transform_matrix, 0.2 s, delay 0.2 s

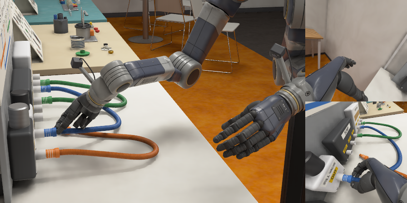R 621 -107 73, 69 14 -71, -6 -97 -25, 13, tips 14 31 125, 24 59 125, 7 59 127, -10 41 63, -22 39 57. L 312 314 207, 76 -33 -56, -47 -87 -13, 96, tips 15 12 123, 21 -106 124, 4 -106 125, -13 -107 122, -28 -104 102. Base. Camera 673 1168 609, -23 -91 -34, -97 24 0
right matrix: 0.717 -0.064 0.694 0.621 -0.221 -0.965 0.140 -0.107 0.661 -0.254 -0.706 0.073; gripper: 0.013; thumb: 0.014 0.031 0.125; index: 0.024 0.059 0.125; middle: 0.007 0.059 0.127; ring: -0.010 0.041 0.063; little: -0.022 0.039 0.057
left matrix: 0.443 -0.469 0.764 0.312 -0.360 -0.873 -0.328 0.314 0.821 -0.130 -0.556 0.207; gripper: 0.096; thumb: 0.015 0.012 0.123; index: 0.021 -0.106 0.124; middle: 0.004 -0.106 0.125; ring: -0.013 -0.107 0.122; little: -0.028 -0.104 0.102
base: 0.000 0.000 0.000

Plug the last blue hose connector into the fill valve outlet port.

right matrix: 0.716 -0.066 0.695 0.618 -0.223 -0.965 0.137 -0.107 0.662 -0.253 -0.706 0.073; gripper: 0.000; thumb: 0.015 0.045 0.121; index: 0.023 0.058 0.124; middle: 0.006 0.050 0.123; little: -0.021 0.039 0.057
left matrix: 0.442 -0.469 0.765 0.311 -0.360 -0.873 -0.328 0.314 0.822 -0.131 -0.555 0.207
